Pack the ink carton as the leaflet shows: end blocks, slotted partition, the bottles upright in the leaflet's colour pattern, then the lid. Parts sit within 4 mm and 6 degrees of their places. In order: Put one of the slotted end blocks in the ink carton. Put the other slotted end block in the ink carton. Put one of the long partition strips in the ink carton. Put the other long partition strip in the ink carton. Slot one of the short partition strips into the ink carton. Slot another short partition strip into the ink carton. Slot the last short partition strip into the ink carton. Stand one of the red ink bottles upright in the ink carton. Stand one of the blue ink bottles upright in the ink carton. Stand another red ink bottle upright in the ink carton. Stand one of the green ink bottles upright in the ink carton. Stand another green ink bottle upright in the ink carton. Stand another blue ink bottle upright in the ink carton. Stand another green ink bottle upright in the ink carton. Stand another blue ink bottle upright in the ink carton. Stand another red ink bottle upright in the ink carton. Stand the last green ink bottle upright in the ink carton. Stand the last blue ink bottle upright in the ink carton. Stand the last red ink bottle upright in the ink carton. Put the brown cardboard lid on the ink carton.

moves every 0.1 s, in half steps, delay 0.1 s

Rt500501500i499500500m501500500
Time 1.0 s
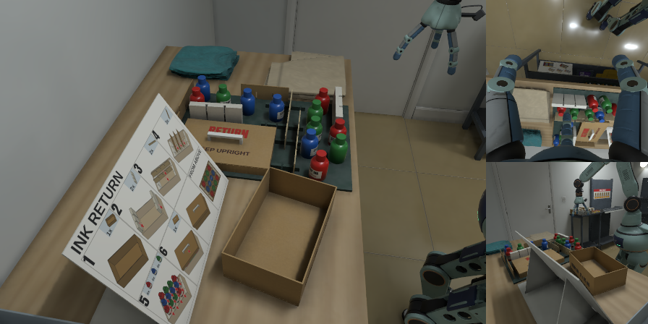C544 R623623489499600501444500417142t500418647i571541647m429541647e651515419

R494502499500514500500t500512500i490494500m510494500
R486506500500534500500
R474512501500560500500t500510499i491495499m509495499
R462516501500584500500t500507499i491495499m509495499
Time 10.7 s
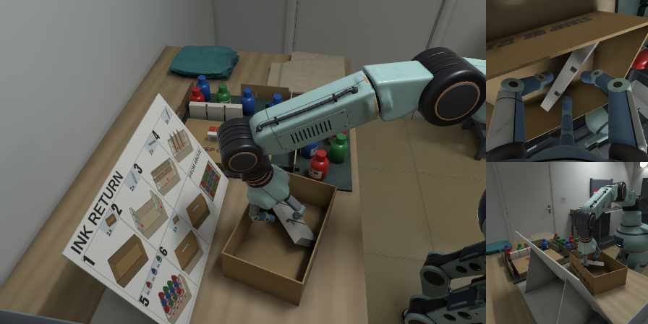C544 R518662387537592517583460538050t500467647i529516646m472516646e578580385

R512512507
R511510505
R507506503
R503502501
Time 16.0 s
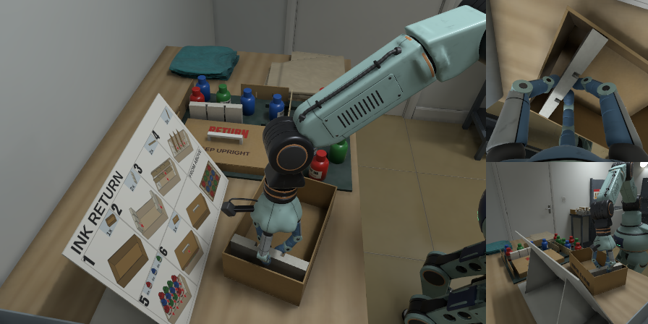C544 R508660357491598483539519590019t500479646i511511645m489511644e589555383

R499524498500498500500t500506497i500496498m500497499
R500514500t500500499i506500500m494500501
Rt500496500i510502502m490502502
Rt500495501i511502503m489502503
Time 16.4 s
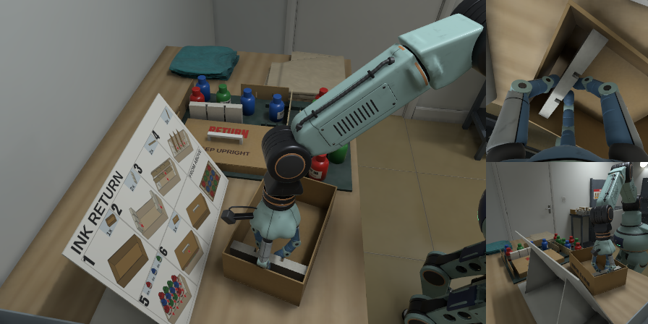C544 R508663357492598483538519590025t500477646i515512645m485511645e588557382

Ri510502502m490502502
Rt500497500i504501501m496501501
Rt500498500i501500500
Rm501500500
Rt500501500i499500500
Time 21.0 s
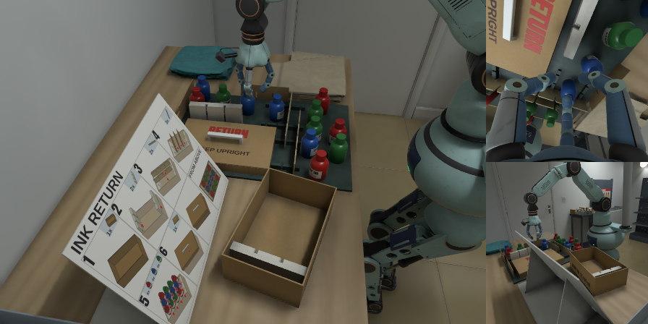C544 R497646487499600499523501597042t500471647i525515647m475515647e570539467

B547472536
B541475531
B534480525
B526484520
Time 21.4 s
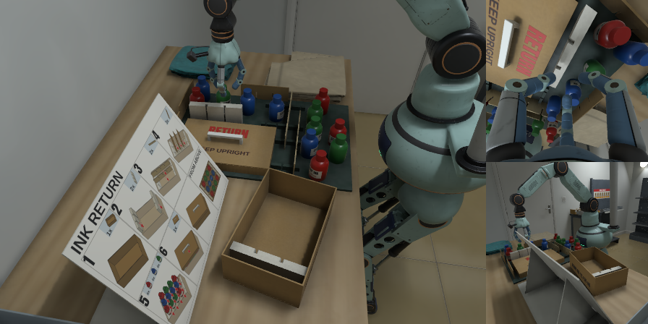C544 R479646490499600499514501599042t500471647i525515647m475515647e554539477

B517489514
B509494507
hold
hold
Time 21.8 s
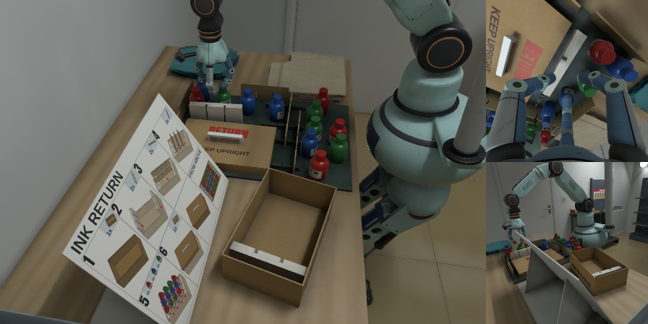C544 R475646490499600499511501599042t500471647i525515647m475515647e549539479

hold
hold
hold
hold
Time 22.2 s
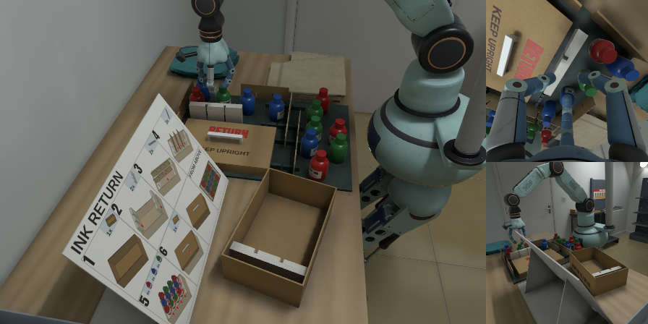C544 R475646490499600499511501599042t500471647i525515647m475515647e550539479

hold
R501502494
R503506491502500499500
R503506491
R501506494
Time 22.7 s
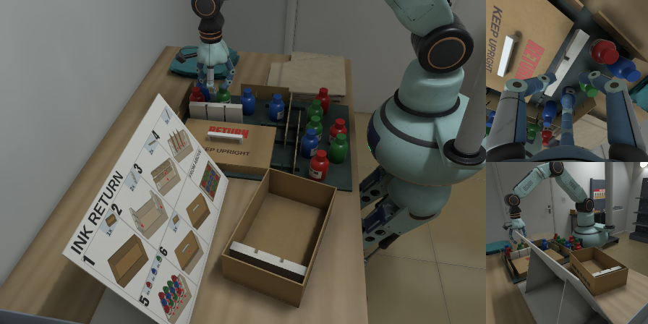C544 R475647489500600500511500599042t500471647i525515647m475515647e549539478

R501520497501500502500
R500536500
R501546502
R500548500t500505500i495497500m504497500
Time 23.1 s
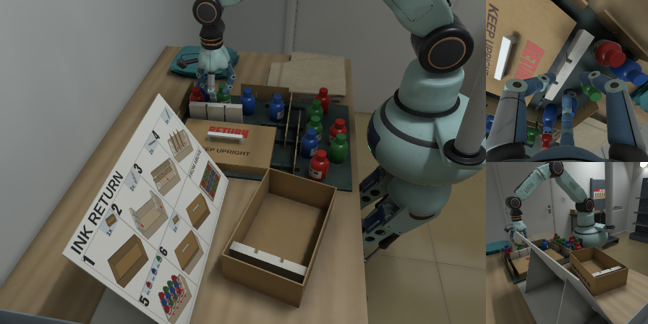C544 R475651488499600500511500599042t500471647i525515647m475515647e548540478

R500542500
R500528500t500505500i495497500m504497500
R500514500t500505500i495497500m505497500
Rt500505500i496497500m505498500
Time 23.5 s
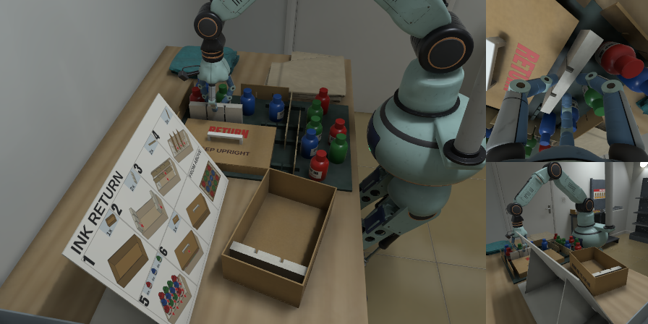C544 R475660488499600500511500599032t500476647i521512647m479512647e545544478

Rt500502499i497498498m503498498
Rt500505497i493495496m506496496
R500496500t500508496i490493494m509493495
R500474500t500509496i492494496m507494496
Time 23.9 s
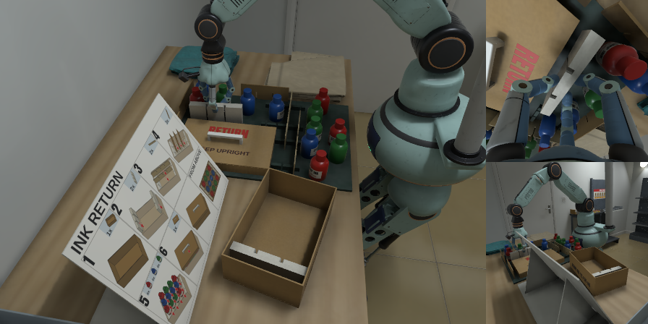C544 R475660488499600500511500599025t500478646i516510646m483511645e545544478

R502444499t500509496
R506414491t500509497i494495497m506495497
R513396479
R527402453499498498500
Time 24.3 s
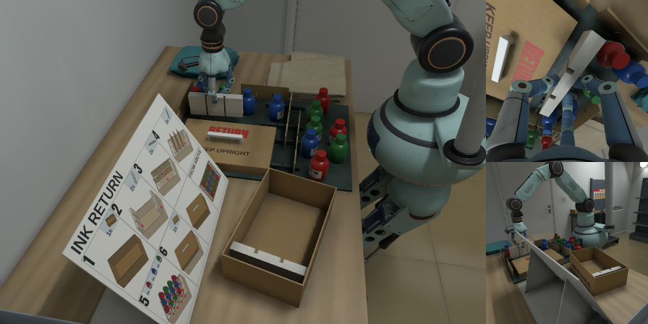C544 R476646487499600500511500599021t500478646i513510644m486510644e552536477

R542424426i496494498m504495498
R552456408497498499500
R557480397497496499500
R560494392496496498500
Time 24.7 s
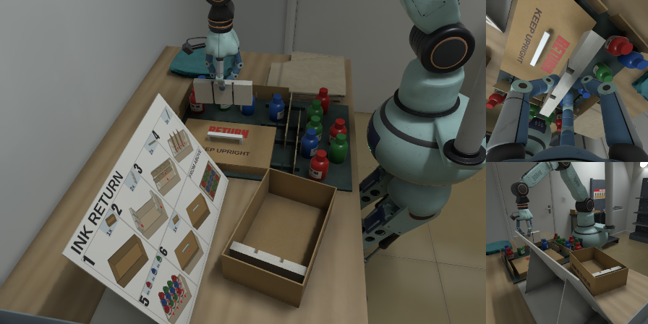C544 R484633473499600500510501600020t500478646i512510645m487510644e561528471

R562500391t500509496i497493497m503494498
R560502392497498499500
R560500392497498499500i495495497m505495498
R560500392496498501500
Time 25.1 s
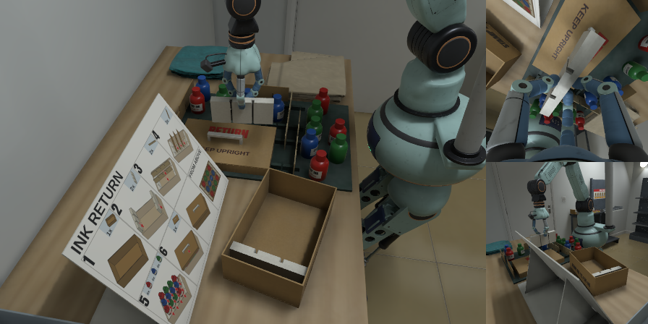C544 R498632446499600498507502600020t500478646i512510644m487510644e572521462

R559500393494498499500
R560500392496496498500
R560500392497496499500
R560500392496498501500
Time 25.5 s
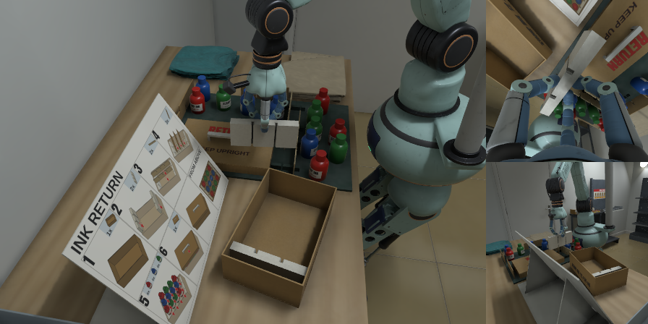C544 R511632423499600496505504600019t500479646i512510644m488510645e577519455

R560502395494498499500
R550504409
R537510430497498499500
R522514457
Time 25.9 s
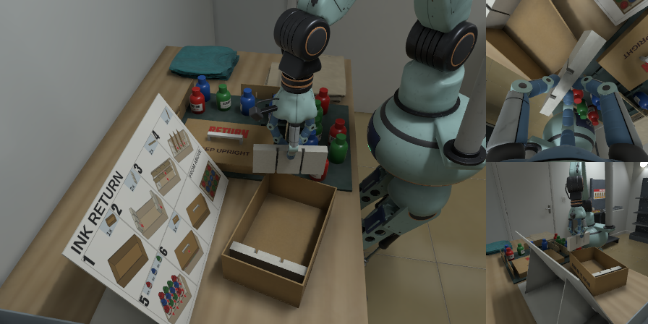C544 R522632403499600494504506600019t500479646i512510644m488510645e579519450

R511516481
R504512495t500508497i496494497m503494497
R500508500
hold
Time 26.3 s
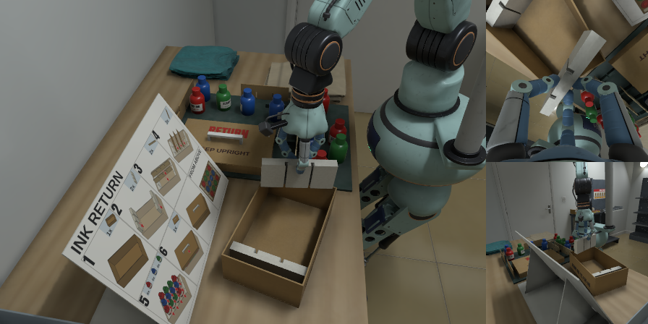C544 R525635397499600493503507600019t500478646i512510644m488510644e579520447

hold
hold
R498504494499498498500
R498510489499498496500
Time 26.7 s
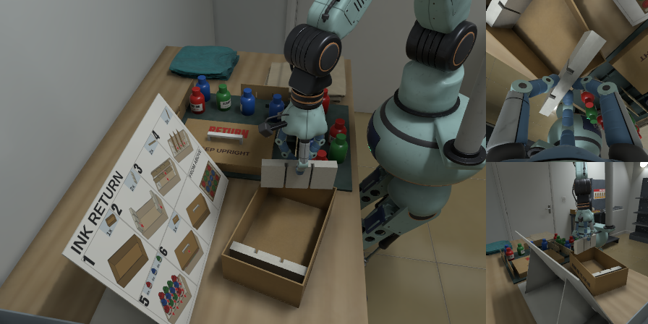C544 R525636397500600493503507600019t500478646i512510644m488510644e578520447

R497522492
R499530498i497493497
R501532502498506501500
R502530503498514501500
